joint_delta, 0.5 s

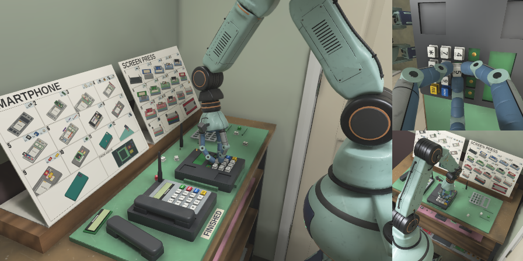R joints 13 25 116 14 48 10, 353 -46 61, -22 20 -95, 80 -52 -30, 12, tips 0 -15 147, 12 7 147, -12 7 146. Torso joints 282. Base. Camera 159 755 526, 29 -86 -41, -95 -32 2

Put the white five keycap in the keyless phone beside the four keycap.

R506509494506498488488t500503498i497497498m501499499
